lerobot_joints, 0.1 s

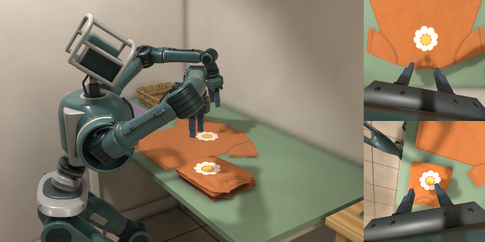R joints 130 29 -105 108 -55 87 -67, 373 -84 983, 0 -1 -100, 65 76 -1, 51. L joints 123 41 -114 82 106 -87 43, 546 272 963, 15 6 -99, -12 99 4, 51. Torso joints 247. Base. Camera 19 -1468 1579, 20 91 -36, 98 -21 -1
{"right_j1.pos": 130.1, "right_j2.pos": 29.2, "right_j3.pos": -104.6, "right_j4.pos": 107.5, "right_j5.pos": -55.3, "right_j6.pos": 86.8, "right_j7.pos": -66.7, "right_grip.pos": 46, "left_j1.pos": 122.8, "left_j2.pos": 41.4, "left_j3.pos": -114.2, "left_j4.pos": 82.0, "left_j5.pos": 106.1, "left_j6.pos": -87.0, "left_j7.pos": 42.7, "left_grip.pos": 46, "t1.pos": 247.3, "forward.pos": 0.0, "left.pos": 0.0, "turn_left.pos": 0.0}

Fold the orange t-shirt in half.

{"right_j1.pos": 131.4, "right_j2.pos": 26.9, "right_j3.pos": -106.5, "right_j4.pos": 107.8, "right_j5.pos": -54.0, "right_j6.pos": 84.1, "right_j7.pos": -58.0, "right_grip.pos": 46, "left_j1.pos": 122.0, "left_j2.pos": 40.1, "left_j3.pos": -114.4, "left_j4.pos": 81.4, "left_j5.pos": 104.7, "left_j6.pos": -85.4, "left_j7.pos": 44.5, "left_grip.pos": 46, "t1.pos": 246.4, "forward.pos": -0.1, "left.pos": 0.0, "turn_left.pos": 0.0}
